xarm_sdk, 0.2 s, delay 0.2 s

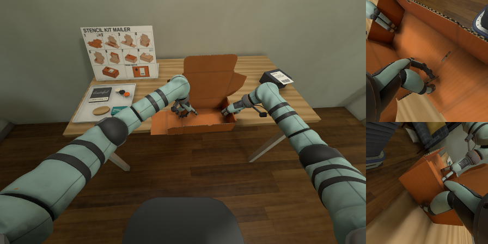R 571 -242 801, 22 1 -98, -8 100 0, 5, tips 13 36 102, 17 53 104, 3 54 105. L 574 17 811, 13 50 -86, -14 86 49, 51, tips 12 -27 104, 24 -45 102, 5 -136 76. Base. Head 0 46. Camera 149 -1 1337, 58 0 -82, 0 -100 0
right.set_servo_cartesian([570.7, -242.0, 801.1, -179.8, 12.6, -175.4])
right.set_gripper_position(54)
right.move_thumb(13.4, 35.8, 102.3)
right.move_index(17.3, 53.3, 104.4)
right.move_middle(3.5, 53.8, 104.9)
left.set_servo_cartesian([574.1, 17.2, 811.1, 150.4, 10.3, -176.7])
left.set_gripper_position(534)
left.move_thumb(12.0, -27.4, 104.5)
left.move_index(24.5, -45.4, 101.9)
left.move_middle(5.0, -135.8, 75.9)
base.move(0.0, 0.0, 0.0)
head.move(-0.1, 46.0)

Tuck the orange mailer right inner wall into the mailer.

right.set_servo_cartesian([571.2, -245.6, 805.7, -180.2, 12.7, -175.5])
right.set_gripper_position(0)
right.move_thumb(16.3, 55.7, 92.1)
right.move_index(16.6, 37.1, 98.0)
right.move_middle(4.0, 44.9, 101.0)
left.set_servo_cartesian([573.7, 22.7, 804.1, 145.5, 9.8, -178.1])
left.set_gripper_position(375)
left.move_thumb(13.8, -41.9, 100.8)
left.move_index(14.9, -30.0, 93.3)
left.move_middle(11.3, -121.6, 92.4)
base.move(-0.1, -0.1, 0.0)
